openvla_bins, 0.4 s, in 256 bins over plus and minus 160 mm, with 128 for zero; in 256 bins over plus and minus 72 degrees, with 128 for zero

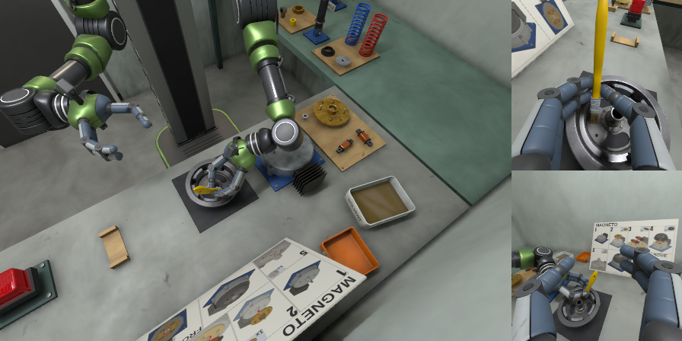R -250 -67 497, 84 48 -26, -55 73 -41, 65, tips 0 -42 145, 12 41 146, -12 41 146. L -107 50 665, -60 80 8, -74 -59 32, 5, tips 0 11 145, 12 -11 146, -12 -12 146. Base. Camera 665, 1 -49 -87

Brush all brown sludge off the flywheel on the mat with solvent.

128 128 128 128 128 128 132 128 128 128 128 128 128 128 128 128 135 125 130 128 128 128 0 128 129 129 128 128 128 128 128 128 128 128 128
